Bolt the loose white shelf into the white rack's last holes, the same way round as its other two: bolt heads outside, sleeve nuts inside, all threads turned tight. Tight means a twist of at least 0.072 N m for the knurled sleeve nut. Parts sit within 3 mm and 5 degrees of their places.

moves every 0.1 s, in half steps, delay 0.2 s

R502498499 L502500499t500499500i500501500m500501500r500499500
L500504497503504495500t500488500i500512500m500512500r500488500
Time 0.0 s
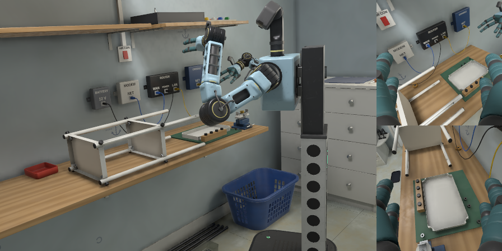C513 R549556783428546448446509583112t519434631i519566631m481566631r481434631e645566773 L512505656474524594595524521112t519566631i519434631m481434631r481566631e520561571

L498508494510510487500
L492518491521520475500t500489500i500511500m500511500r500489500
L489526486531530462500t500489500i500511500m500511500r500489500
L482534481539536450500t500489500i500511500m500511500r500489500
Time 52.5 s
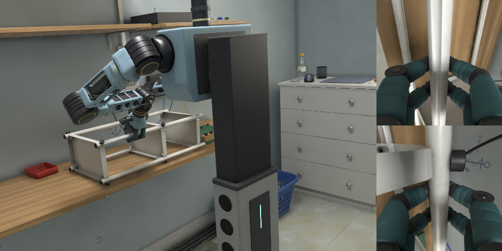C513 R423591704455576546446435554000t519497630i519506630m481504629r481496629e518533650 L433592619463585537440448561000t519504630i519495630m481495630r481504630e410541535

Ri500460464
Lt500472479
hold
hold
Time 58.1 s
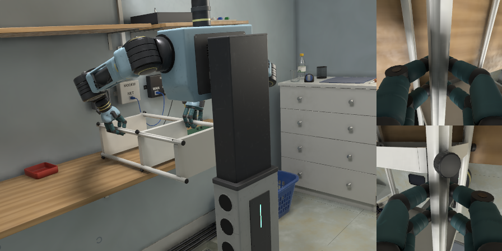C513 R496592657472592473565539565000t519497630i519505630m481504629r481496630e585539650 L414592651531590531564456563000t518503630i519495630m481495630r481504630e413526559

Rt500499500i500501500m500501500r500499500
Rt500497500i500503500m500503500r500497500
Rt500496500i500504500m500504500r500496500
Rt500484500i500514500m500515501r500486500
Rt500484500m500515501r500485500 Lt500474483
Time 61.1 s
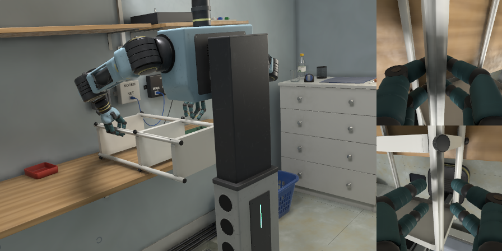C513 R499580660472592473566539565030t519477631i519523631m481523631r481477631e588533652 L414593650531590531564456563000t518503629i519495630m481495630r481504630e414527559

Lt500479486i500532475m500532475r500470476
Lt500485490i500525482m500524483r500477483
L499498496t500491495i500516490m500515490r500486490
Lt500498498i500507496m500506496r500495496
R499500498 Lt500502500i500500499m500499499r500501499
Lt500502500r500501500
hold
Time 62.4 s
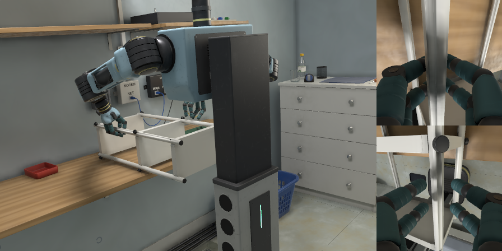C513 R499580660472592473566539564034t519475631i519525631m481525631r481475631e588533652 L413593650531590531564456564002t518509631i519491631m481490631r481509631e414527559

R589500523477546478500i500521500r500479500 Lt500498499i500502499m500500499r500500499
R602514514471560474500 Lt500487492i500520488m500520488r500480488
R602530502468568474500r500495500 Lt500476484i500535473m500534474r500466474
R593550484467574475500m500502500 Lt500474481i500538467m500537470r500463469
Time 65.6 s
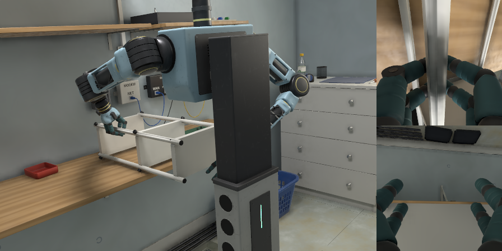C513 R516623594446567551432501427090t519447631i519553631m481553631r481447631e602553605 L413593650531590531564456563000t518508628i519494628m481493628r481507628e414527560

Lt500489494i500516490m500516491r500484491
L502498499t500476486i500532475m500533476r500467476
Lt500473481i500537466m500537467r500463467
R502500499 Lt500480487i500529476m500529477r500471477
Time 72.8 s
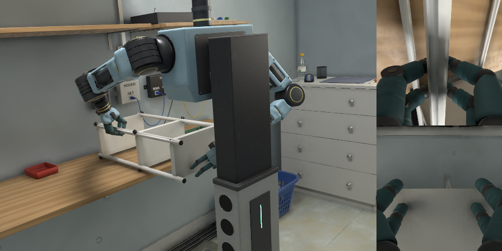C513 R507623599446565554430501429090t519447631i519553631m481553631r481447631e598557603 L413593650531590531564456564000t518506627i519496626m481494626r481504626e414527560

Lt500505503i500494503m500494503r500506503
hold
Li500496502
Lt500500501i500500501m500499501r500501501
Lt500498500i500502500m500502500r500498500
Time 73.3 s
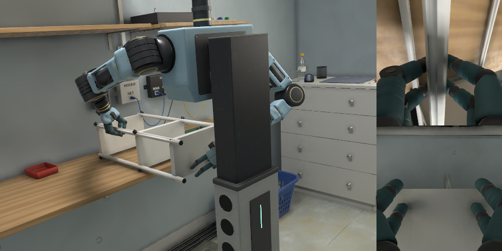C513 R507623599446565554430501429090t519447631i519553631m481553631r481447631e598557603 L413593650531590531564456564003t518510630i519491628m481490628r481509628e414527560

Lt500489496i500515494m500515494r500486494
Lt500478487i500530480m500531481r500470480
Lt500472479i500538465m500538467r500462466
Lt500475481i500536467m500535469r500465468
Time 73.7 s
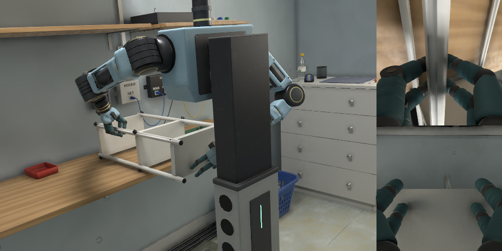C513 R507623599446565554430501429090t519447631i519553631m481553631r481447631e598557603 L413593650531590531564456564000t518507629i519495628m481494628r481505628e414527560

Lt500481487i500529477m500528478r500471478
Lt500487492i500522484m500521485r500479485
Lt500493496i500514491m500513492r500487492
Lt500499499i500504497m500503497r500496497
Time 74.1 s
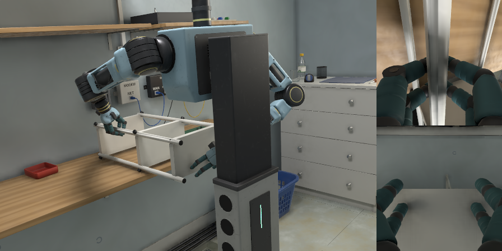C513 R507623599446565554430501429090t519447631i519553631m481553631r481447631e598557603 L413593650531590531564456564000t518506628i519496627m481495627r481505627e414527560

Lt500504502i500496502m500495502r500505502
Lt500504502i500496502m500495502
hold
Lt500504501i500495501m500496501r500504501
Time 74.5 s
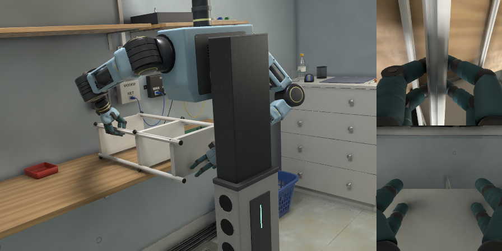C513 R507623599446565554430501429090t519447631i519553631m481553631r481447631e598557603 L413593650531590531564456564000t518509629i519493628m481491628r481508628e414527560

R505500496 Lt500510501i500488502m500490502r500511502
R508500491 Lt500515501i500482502m500484502r500517502
R514500486 Lt500513501
R520498481
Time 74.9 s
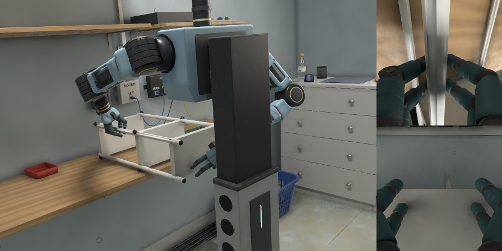C513 R507623599446565554430500429090t519447631i519553631m481553631r481447631e598557603 L413593650531590531564456564020t518519631i519483630m481482630r481517630e414527560

R525498477 Lt500502500i500496500m500497500r500504500
R524500475 Li500499500r500501500
R522500477
Li500501500r500499500
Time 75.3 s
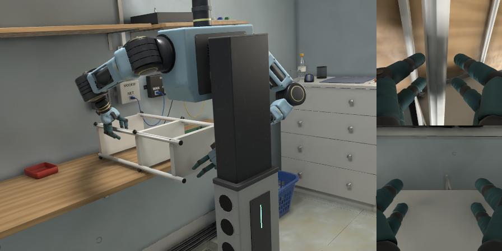C513 R510623596446565554430500429090t519447631i519553631m481553631r481447631e599555602 L413593650531590531564456564036t518526631i519474631m481474631r481526631e414527560

Lt500499500m500501500
R505500496
Li500501500r500499500
Lt500499500i500501500m500501500r500499500
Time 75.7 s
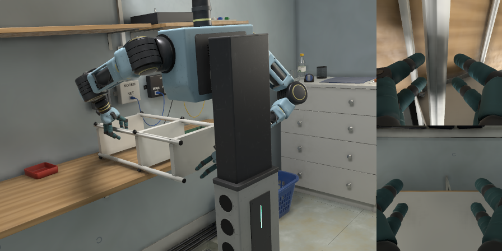C513 R512623594446565554430500429090t519447631i519553631m481553631r481447631e600555602 L413593650531590531564456564034t518525631i519475631m481475631r481525631e414527560

hold
Rt500504500i500497500m500496500r500504500
R511502501t500513500i500488500m500488500r500512500 L500496497
R527504504t500513500m500488500r500512500 L499492496
R549510509t500512500i500489500m500488500r500512500 L496482493
R568516514498500501500t500512500i500489500m500488500r500512500 L494472489
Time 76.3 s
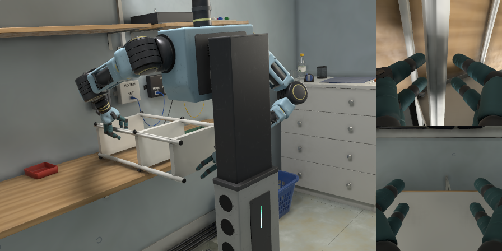C513 R513623594446565554430500429072t519457631i519545631m481545631r481455631e601554602 L413592650531590531564456564032t518524631i519476631m481476631r481524631e414527560

R570530513485494497500t500512500i500488500m500488500r500512500 L487456485
R559546506468484493500t500512500i500488500m500488500r500512500 L482440478499500498500
R543558499449478488500t500512500i500488500m500488500r500512500 L480422475494490489500
R531564493438472484500t500505500i500488500m500489500r500511500 L478412474487476477500
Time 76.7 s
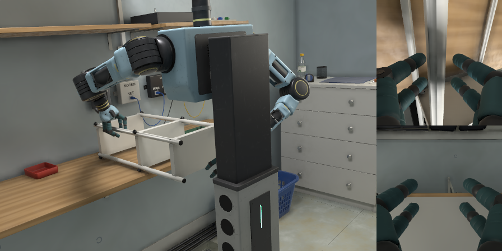C513 R522626596445566551431498428049t519469631i519534631m481533631r481467631e605549608 L412588648530590531564456564032t518524631i519476631m481476631r481524631e411525557

R518556488430474485500t500504500i500494500m500495500r500505500 L481404477481460467500
R507546486429476489500t500501500 L482400478474450459500
R498530488437482492500t500507499i500492498m500492498r500508498 L486400480469444456500
R492516491449488495500t500501500i500498500m500498500r500502500 L488404479469442456500
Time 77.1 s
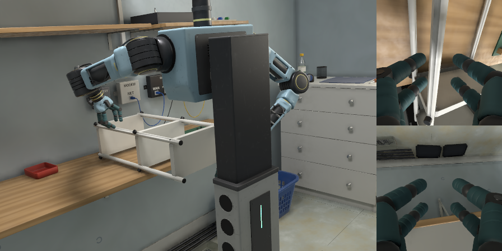C513 R527637594446583515441476423029t519478631i519523631m481523631r481477631e606545620 L408573645538588529546455577032t518524631i519476631m481476631r481524631e408520554

R492506494466492497500i500499500 L490416482470448460500
R495502494 L493434485475456469500
L497456490482472478500
L499476493
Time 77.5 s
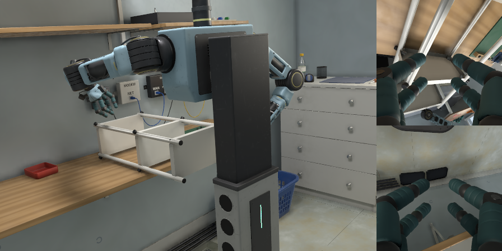C513 R526640592448585494444461427025t519479631i519520631m481520631r481480631e603543627 L407561642547584528515461591032t518524631i519476631m481476631r481524631e407515554

L499490496496494495500
L500496497
hold
hold
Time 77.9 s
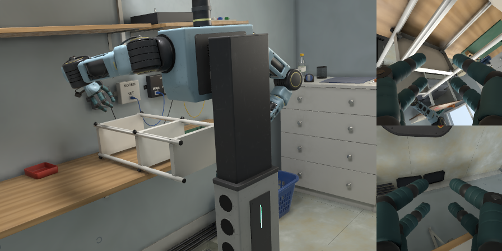C513 R526640592448585492445459427026t519479631i519521631m481521631r481479631e603543628 L406557642550582528504466594032t518524631i519476631m481476631r481524631e407514555

Lt500506500i500495500m500505500r500495500
Lt500523500i500481501m500506500r500494500
Lt500528501i500480501
Lt501528499i500480500
Lt501528495i500480498
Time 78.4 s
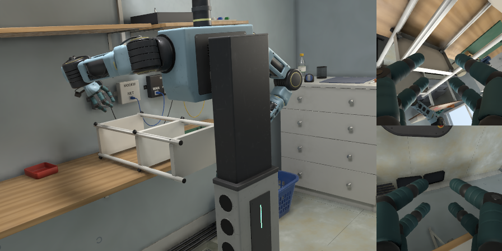C513 R526640592448585492445459427026t519479631i519521631m481521631r481479631e603543628 L406557642550582528504466594055t518537632i519466632m481480631r481520631e406514555

Lt500528490i500480496
Lt500524490i500480495
Lt500518491i500482494
Lt500513493i500486495
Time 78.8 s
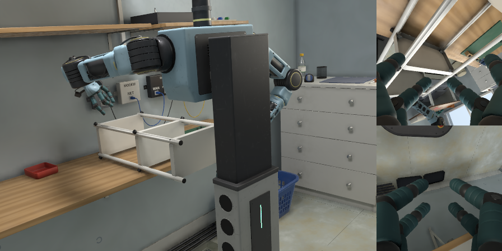C513 R526640592448585492445459427026t519479631i519521631m481521631r481479631e603543628 L406557642550582528504466594112t519573626i519443630m481482631r481519631e406514555

Lt500510493i500490496
Lt500506496i500493498
Li500494498
Li500495498
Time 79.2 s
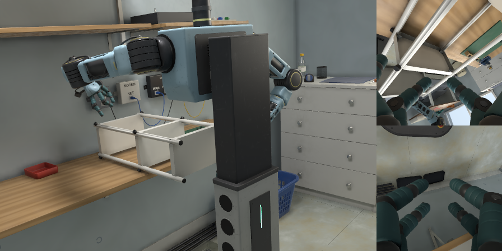C513 R526640592448585492445459427026t519479631i519521631m481521631r481479631e603543628 L406557642550582528504466594112t519591616i519426624m481482631r481519631e407514555

Li500494498
Li500495498
Li500495498 B502496497
Li500494497 B505488492
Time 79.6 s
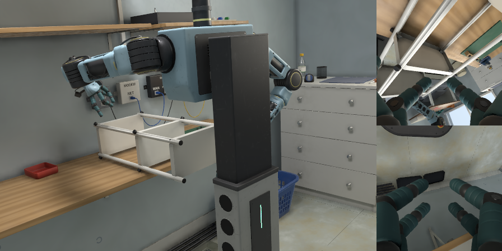C513 R526640592448585492445459427026t519479631i519521631m481521631r481479631e603543628 L406557642550582528504466594112t519592615i519420622m481482631r481519631e407514555

B509478486
Li500495497 B513470481
Li500494496 B517462476
B519454471
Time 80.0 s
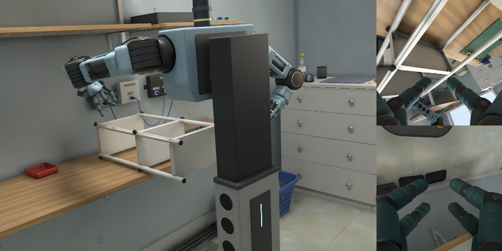C513 R531639599448585494442460429026t519479631i519521631m481521631r481479631e609543632 L413557652551582526507466594112t519592615i519413619m481482631r481519631e411514566

Li500496497 B521447467
B523442463
B526438460
B527435458
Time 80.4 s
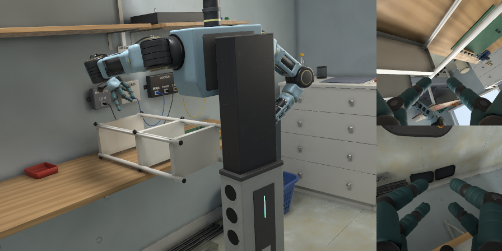C513 R543640615448585498437460434026t519479631i519521631m481521631r481479631e627543644 L430557678553582522514466593112t519592615i519409616m481482631r481519631e423514596

B527433457
B527432457
B527432457
B527433458
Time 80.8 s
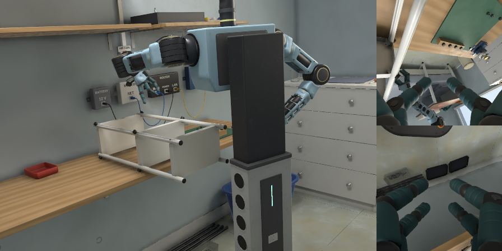C513 R568640641448585505429459443026t519479631i519521631m481521631r481479631e652543656 L464557718555582514527466590112t519592615i519408615m481482631r481519631e443514634

B526437460
B524441462
B522447466
B519453470
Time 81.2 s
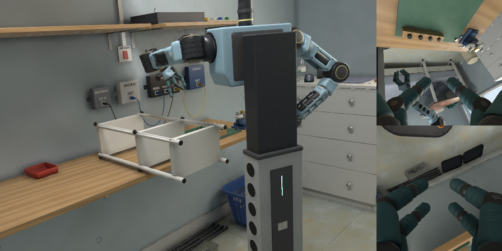C513 R589640658448585510423459451026t519479631i519521631m481521631r481479631e676543666 L494557746556582509536466587112t519592615i519408615m481482631r481519631e466514667

B517460475
B513468479
B510476485
B506486490
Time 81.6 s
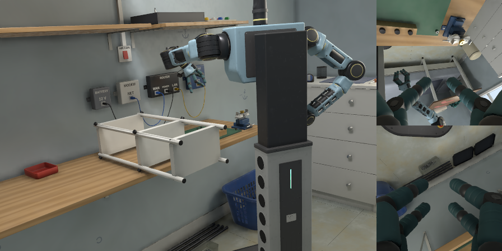C513 R608640671449585515419459458026t519479631i519521631m481521631r481479631e693543670 L521557766557582504544466583112t519592615i519408615m481482631r481519631e484514687

B503494496
hold
hold
hold
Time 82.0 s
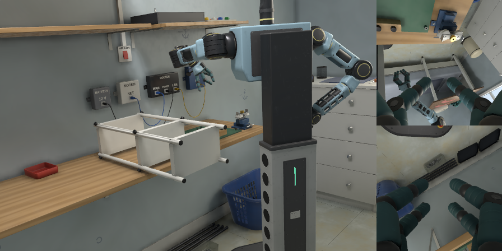C513 R612640673450585516418459459026t519479631i519521631m481521631r481479631e697543671 L527557770557582503545466583112t519592615i519408615m481482631r481519631e488514692

hold
hold
R502502499 L502502499
R500510497e500510500 L499508496e501510502
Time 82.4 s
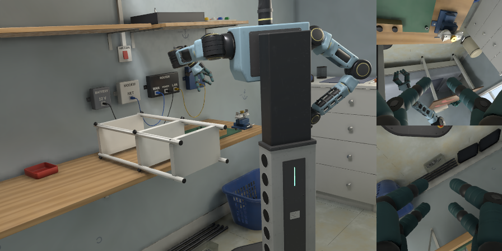C513 R612640673450585516418459459026t519479631i519521631m481521631r481479631e697543671 L526557770557582503545466583112t519592615i519408615m481482631r481519631e488514692

R497520497e500522500 L496520495e501522502
R499534498e501536502 L499534496e501536502
R499546498e501548502 L500546497e501548502
R502558499e498558501 L502558499e501556502
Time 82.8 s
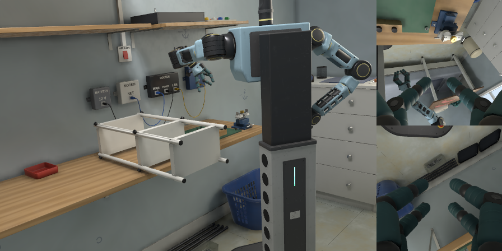C513 R612641673450585516418459459026t519479631i519521631m481521631r481479631e697546671 L526559770557582503545466583112t519592615i519408615m481482631r481519631e488516692

R502570499e496566498 L500568497e504564502
R500570497e496566498 L500570497e504564502
R499566498e496564498 L500566497e504564502
R499562498e497560500 L500560497e503560500
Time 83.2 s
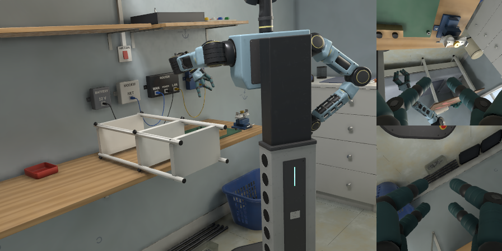C513 R612651673450585516418459459026t519479631i519521631m481521631r481479631e696555670 L526568770557582503545466583112t519592615i519408615m481482631r481519631e488525692

R499556498e498556501 L500556497e501556502
R500554497e501554502 L500552497e501554502
R500554497e501556502 L500554497e501556502
R502558499e500558500 L499556498e501558502
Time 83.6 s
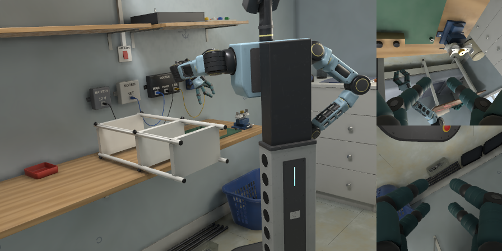C513 R612661673450585516418459459026t519479631i519521631m481521631r481479631e696564670 L526579770557582503545466583112t519592615i519408615m481482631r481519631e488534692

R500558500e501558502 L499558498e501558502
R500560500e500560500 L499558498e501560502
R499560498e498560501 L500558497e501560502
R500556497e498558501 L500556497e501558502
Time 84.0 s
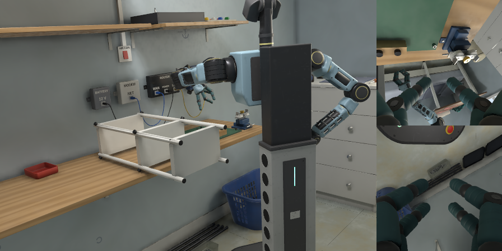C513 R612669673450585516418459459026t519479631i519521631m481521631r481479631e696573670 L526586770557582503545466583112t519592615i519408615m481482631r481519631e488543692

R500554497e501556502 L500554497e501556502
R500556497e501558502 L500556497e501558502
R499560498e500560500 L500558497e501560502
R500558500e501560502 L500558497e501560502
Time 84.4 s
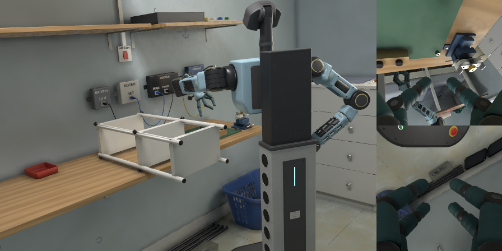C513 R612678673450585516418459459026t519479631i519521631m481521631r481479631e696582670 L526595770557582503545466583112t519592615i519408615m481482631r481519631e488552692

R500560500e501560502 L500558497e501560502
R502560499e501560502 L500560497e501562502
R500560497e498562501 L499560498e501562502
R500556497e501558502 L499556498e501560502
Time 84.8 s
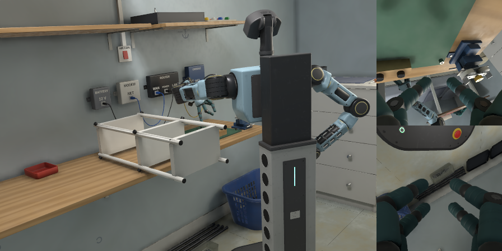C513 R612687673450585516418459459026t519479631i519521631m481521631r481479631e696591670 L526604770557582503545466583112t519592615i519408615m481482631r481519631e488562692

R499548498e504554505 L500546497e501554502
R500536500e504542505 L500534497e501544502
R500522500e503526503 L500520497
hold
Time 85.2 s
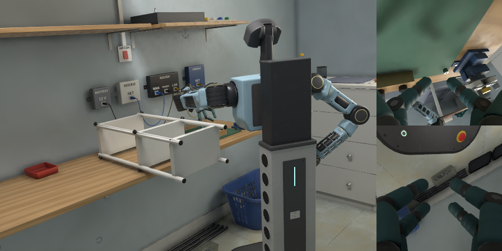C513 R612696673450585516418459459026t519479631i519521631m481521631r481479631e697600671 L526613770557582503545466583112t519592615i519408615m481482631r481519631e488570692

hold
hold
hold
R495494509494504502500 L497498500494490499500
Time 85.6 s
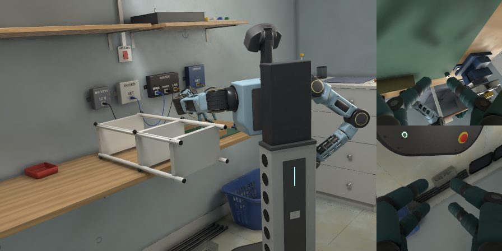C513 R612698673450585516418459459026t519479631i519521631m481521631r481479631e697601671 L526615770557582503545466583112t519592615i519408615m481482631r481519631e488572692

R488484523487506503500 L493492501487478497500
R474468544478512505500 L485488504478460495500
R463452559471518506500 L479484506469448494500
R455438571467522507500 L476484509464438494500
R448428576463524505500 L476486509462434495500
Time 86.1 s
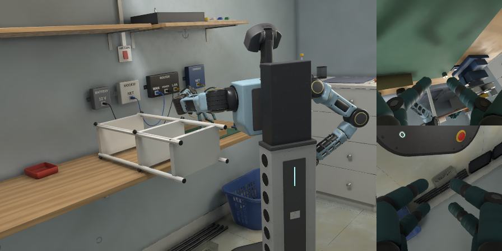C513 R609694678449585511417454467026t519479631i519521631m481521631r481479631e697600676 L525613771558581505530473592112t519592615i519408615m481482631r481519631e488571692

R445418578461524503500 L478488511463430496500
R441406579462524500500 L476490512465430498500
R438394579461524496500 L473492514466428499500
R435382579460524492500 L471492516467428501500
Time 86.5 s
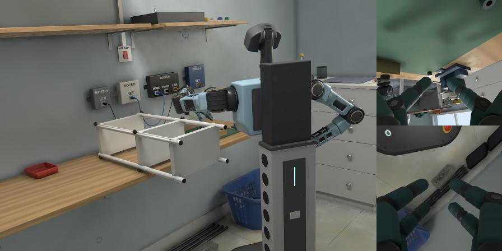C513 R601682690448585501415448488026t519479631i519521631m481521631r481479631e696597688 L521611773557582509495493600112t519592615i519408615m481482631r481519631e487570691

R434370577460522486500 L471494516470428504500
R433362573461518480500 L471494516474426506500
R434354567463516476500 L470496514476426509500
R435350563466514471500 L469496513479424512500
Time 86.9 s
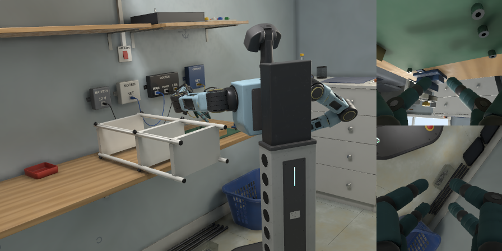C513 R591664703453587490412453510026t519479631i519521631m481521631r481479631e691597698 L517611776551585516458508590112t519592615i519408615m481482631r481519631e485568690

R434350562471512467500 L468498508482424512500
R433350560475512463500 L468498505487424516500
R425356564484512461500 L467500501491424518500
R417362566493514459500 L466502497497426521500
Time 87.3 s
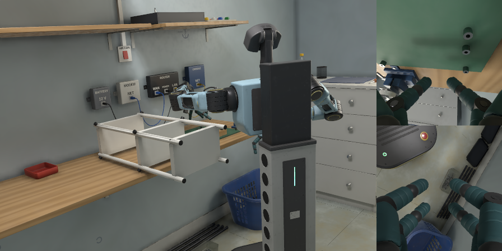C513 R583644712464591478408468522026t519479631i519521631m481521631r481479631e676599713 L512610778539589524428513569112t519592615i519408615m481482631r481519631e482565688

R408372570503518459500e327430595 L467508491501428520500
R397386574513522459500e331386587 L468516490505436519500
R388404581524526463500e337366566 L480526491506454513500
R383418588532528466500e341360540 L488532495504474507500
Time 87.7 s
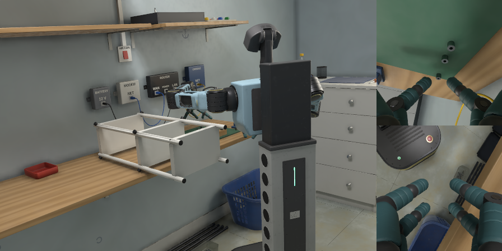C513 R571623723482595476405490530026t519479631i519521631m481521631r481479631e650590729 L506611778517593533407505535112t519592615i519408615m481482631r481519631e478563684

R383434591537530472500e350372512 L497528497
R386448588539530478500e356396489
R404462576537526485500e380422477
R426474558531520490500
